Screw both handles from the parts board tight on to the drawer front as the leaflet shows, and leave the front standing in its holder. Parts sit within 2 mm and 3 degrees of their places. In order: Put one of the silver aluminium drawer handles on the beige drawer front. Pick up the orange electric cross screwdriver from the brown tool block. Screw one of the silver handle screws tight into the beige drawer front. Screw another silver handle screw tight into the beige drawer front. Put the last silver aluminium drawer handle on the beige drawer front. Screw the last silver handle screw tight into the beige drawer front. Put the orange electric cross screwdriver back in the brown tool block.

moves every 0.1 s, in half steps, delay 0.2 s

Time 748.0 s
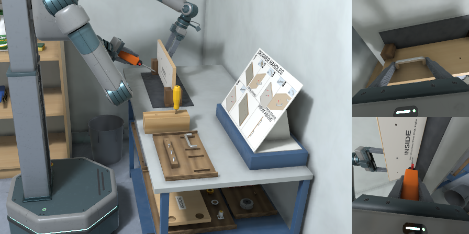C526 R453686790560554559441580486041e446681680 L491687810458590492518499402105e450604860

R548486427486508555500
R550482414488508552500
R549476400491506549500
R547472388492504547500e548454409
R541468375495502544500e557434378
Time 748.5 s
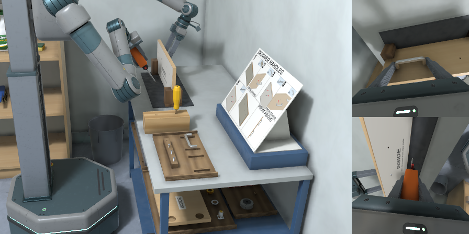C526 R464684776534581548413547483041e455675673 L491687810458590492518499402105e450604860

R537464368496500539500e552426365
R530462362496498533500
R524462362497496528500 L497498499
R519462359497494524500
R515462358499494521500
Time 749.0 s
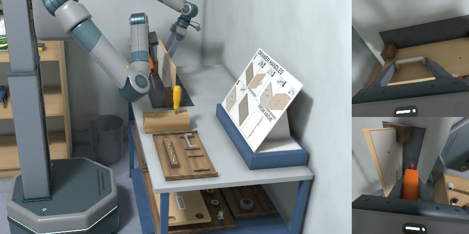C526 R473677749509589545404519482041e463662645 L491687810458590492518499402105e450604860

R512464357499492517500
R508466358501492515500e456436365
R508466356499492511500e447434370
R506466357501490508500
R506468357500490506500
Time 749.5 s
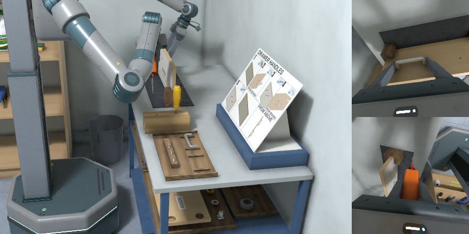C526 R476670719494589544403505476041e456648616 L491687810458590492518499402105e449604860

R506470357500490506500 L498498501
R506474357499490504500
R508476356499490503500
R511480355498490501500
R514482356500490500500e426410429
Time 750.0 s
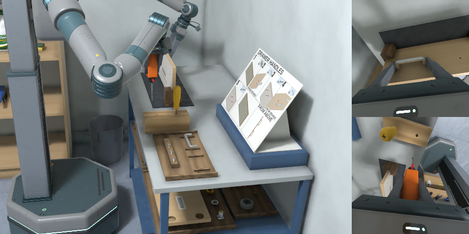C526 R478664689486589544405501469041e440630590 L491687810458590492518499402105e449604860

R518488357500492500500
R525494359500492500500
R532502361
R540510365500496500500
R548518371
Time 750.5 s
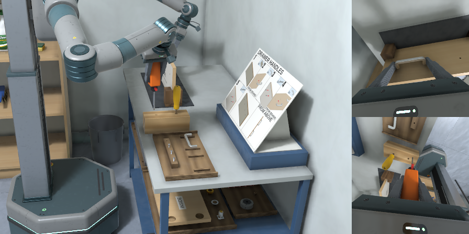C526 R482662658483588544407501463041e425610577 L491687810458590492518499402105e449604860

R554526377500500500500
R553534392500502500500
R547540411500502500500
R534538438500502500500
R522534463
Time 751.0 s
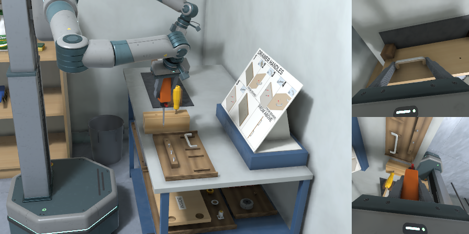C526 R495668630482587545407501463041e424609577 L491687810458590492518499402105e449604860

R510524484
L496498501
R498504501
hold
R496500501
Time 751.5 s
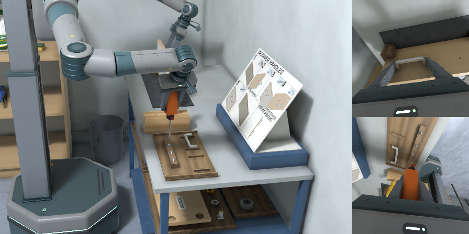C526 R498674625483587545407501463041e426613578 L491687810458590492518499402105e449604861

hold
R496498501
hold
hold
hold
hold
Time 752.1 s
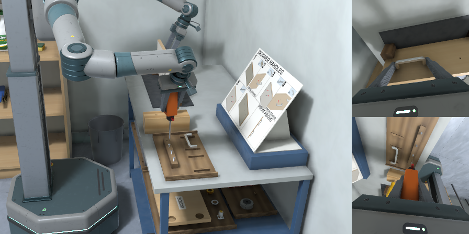C526 R498674625483587545407501463041e426614578 L491687810458590492518499402105e449604861

R495494504
R496494506
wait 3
R496500501
R496506501
R496514501501500502500
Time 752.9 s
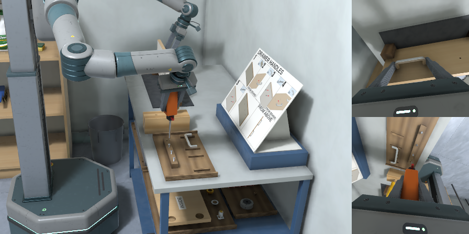C526 R498674625483587545407501463041e426614578 L491687810458590492518499402105e449604861

R497518503
R497518503
R496516501
R498512501
R498508501
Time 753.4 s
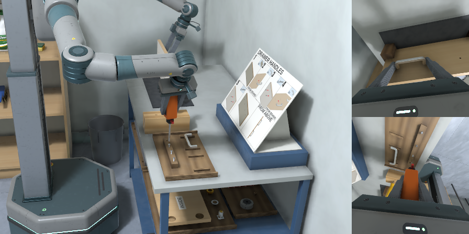C526 R498679625482587546407500463041e426616579 L491687810458590492518499402105e449604861

hold
hold
L498498501500496500500
hold
hold
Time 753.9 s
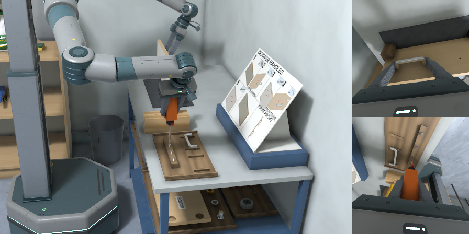C526 R498679625482587546407500463041e426617579 L491687810458590492518499402105e449604861

hold
R496494501
R496486501
R496472501
R496460501
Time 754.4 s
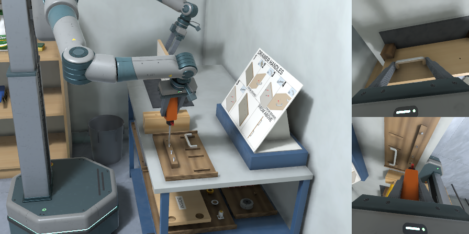C526 R498679625482587546407500463041e426617579 L491687810458590491519499402105e449604861

R496460501
R496468501
hold
L496498501500498500500
L496498501
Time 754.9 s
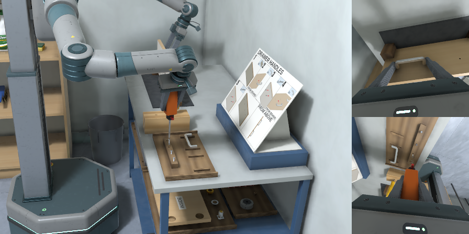C526 R498673625482587545407500463041e426614578 L491687810458590491519499402105e449604861

hold
hold
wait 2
R491490511499500503500
R483482525497502505500
R467470547496502512500
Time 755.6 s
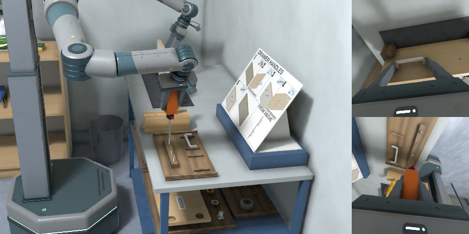C526 R498673626481587545407499463041e426614578 L491687810457590491520499402105e449604861

R455460567493504517500
R443450590490506522500
R438446605489508523500
R437448615490508520500 L496498501
R439452623491508518500
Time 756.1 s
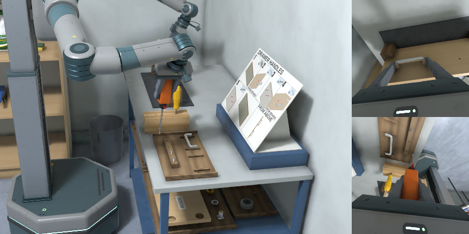C526 R489665640473587541407486467041e429615580 L491687810458590491520499402105e449604861

R448462629491510511500
R453470633494510506500
R461482637496510499500
R466490640499508496500
R471500642499506492500
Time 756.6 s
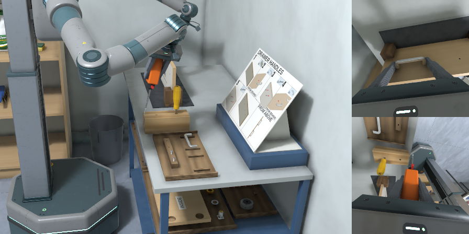C526 R478658667469588537406477475041e439623587 L490687810458590491520499402105e449604861

R473506643501504491500
R473510643503502489500 L498498501
R473512643504500488500e572550592
R473514642504496488500e572538592 L497498499
R470516640505494490500e571540601
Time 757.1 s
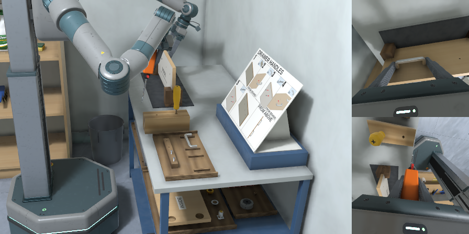C526 R473660697476590537404484478041e454636604 L490687810457590491520499402105e449604861

R468518641505494490500
R466520640507494489500
R463518638509494489500
R461518637509492489500
R459518638511492488500
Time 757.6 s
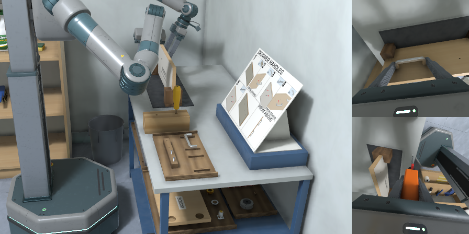C526 R466665727481590540404492473041e467646628 L491687810458590491520499402105e449604861

R459520638510492486500
R457520638511492484500e509552630
R456520636515494480500
R456522635517496475500
R455524633518498471500 L497498497
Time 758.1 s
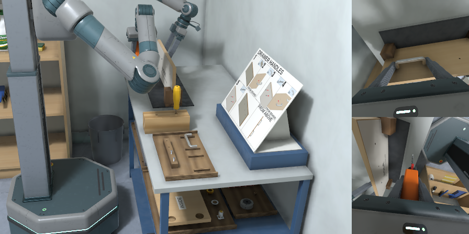C526 R458670757488588545406504467041e472656656 L491687810458590491520499402105e449604861

R456524628520498466500
R458524621522500463500
R462522609522504459500
R467520597524506456500
R471518583523508455500
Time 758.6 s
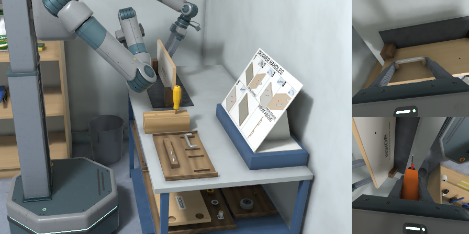C526 R449676784509581557410531469041e465666678 L490687810458590491519499402105e449604861

R473516572523508455500e425558541
R476514563523510455500e420558531
R478514556523510455500e423554521 L499498496502498499500
R480512549524512452500e434544516
R483512544524512450500
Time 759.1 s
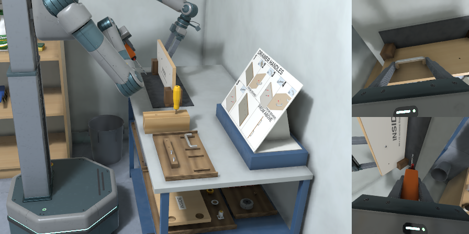C526 R444680801538563568424563483041e451677688 L490687810458590491519499402105e449604861

R483512537524514450500
R484512535523514448500
R483510531523514448500
R482510529522514446500e447520519
R482508527522516446500e452516526
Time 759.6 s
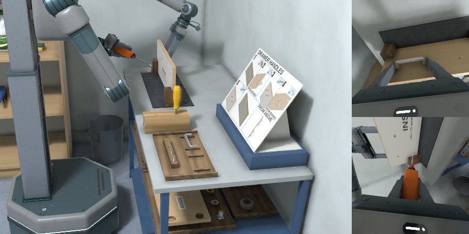C526 R441683810563532571452588503041e437685691 L490687810458590491519499402105e449604861

R481508525522516446500e457512535
R486506521520514453500e466508537
R491504518519510460500e478502535
R502500512512506473500
R511500507507504483500
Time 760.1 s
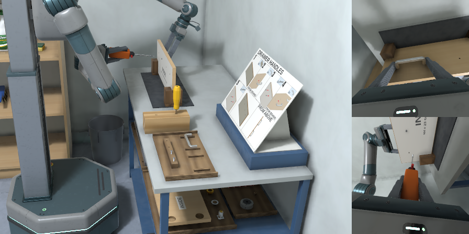C526 R438685816575494565488597522041e428687698 L491687810458590491519499402105e449604860

R514498504
R511496503
R506496500
hold
hold
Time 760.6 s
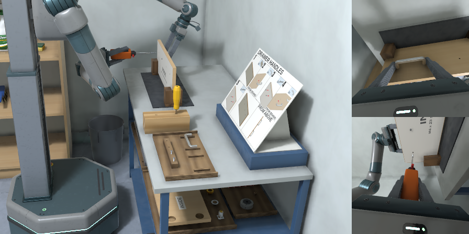C526 R440685817576487564495597525041e428687700 L491687810458590491520499402105e449604860

hold
hold
hold
R501498496
R500498494
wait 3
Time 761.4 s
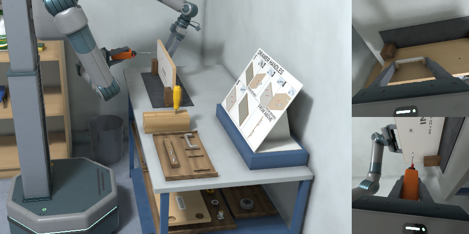C526 R440685817576487564495597525041e429687699 L491687810458590491520499402105e449604860

hold
hold
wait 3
R501496497
R506496498
R512496498
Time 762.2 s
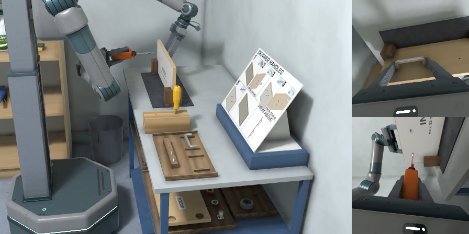C526 R440685817576487564495597525041e429687699 L491687810458590491520499402105e450604860

R514496498
R514496498
R512496498
R510496499
R508496499
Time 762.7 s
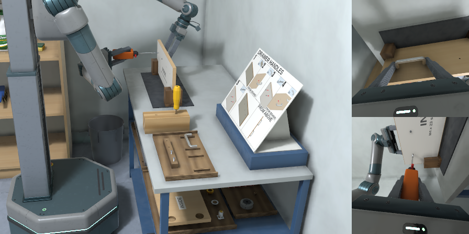C526 R443685817576487564495597525041e430686699 L491687810458590491520499402105e450604860

hold
hold
hold
R501498497
R508500498501498497500
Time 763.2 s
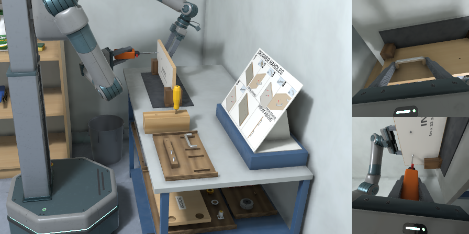C526 R445685817576487564495597525041e431686699 L490687810458590491520499402105e450604860

R513500500
R516500499501498496500
R516498499
R515498499 L497498497500498500500
R513496500 L496500495500496500500
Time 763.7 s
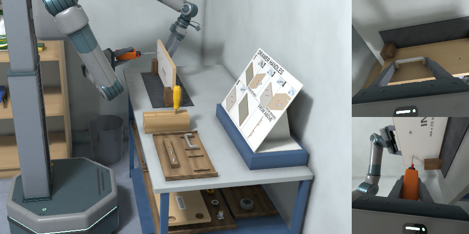C526 R447685817575485565497597525041e433685698 L490687810457590491520500402105e450604860

R511496501 L492500494500494500500
L491500492499492503500
L489500493
hold
hold
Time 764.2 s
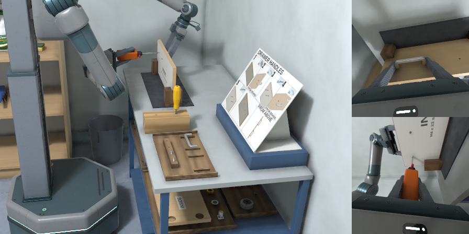C526 R448685818575485565497597525041e433685698 L491687810458590491520500402105e450604860

hold
hold
hold
R511496501
hold
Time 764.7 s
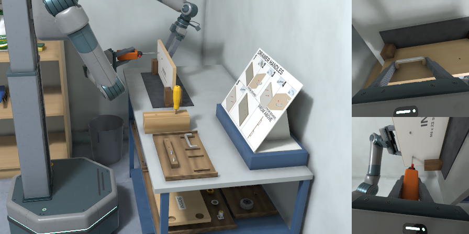C526 R448686818575485565497597525041e433685698 L491687810458590491520500402105e449604860

R513494500
hold
hold
hold
hold
